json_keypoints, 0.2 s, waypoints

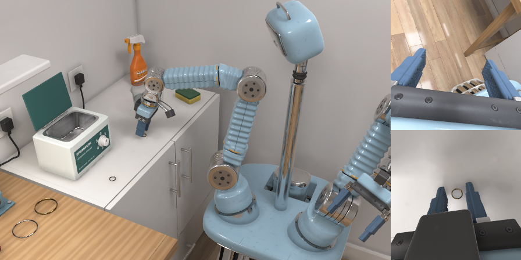R 112 -510 26, 4 -29 -96, -99 -15 0, 33. L 351 254 115, 61 -42 -68, -48 -87 11, 94. Camera 1245 274 921, -75 -37 -55, -45 89 0
{"right": {"points": [107.6, -475.0, 140.5, 138.6, -505.7, 25.6, 86.2, -513.4, 25.7]}, "left": {"points": [278.8, 304.4, 195.8, 323.9, 204.5, 120.8, 379.0, 303.6, 108.6]}}

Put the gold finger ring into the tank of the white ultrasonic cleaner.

{"right": {"points": [107.8, -477.2, 135.5, 138.9, -507.9, 20.6, 86.4, -515.6, 20.7]}, "left": {"points": [278.7, 304.4, 195.8, 323.9, 204.5, 120.8, 378.9, 303.5, 108.6]}}
